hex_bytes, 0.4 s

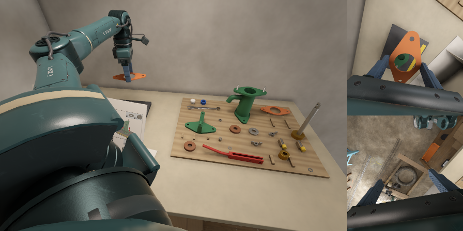R 489 185 -205, 0 100 0, -58 0 81, 110. L -190 337 673, 0 100 0, 10 -1 -99, 75. Base. Head 54 40. Camera 558, 0 65 76, 100 0 0

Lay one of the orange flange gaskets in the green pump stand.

8008008008008008000008008008008008008005D172B89E87A800800
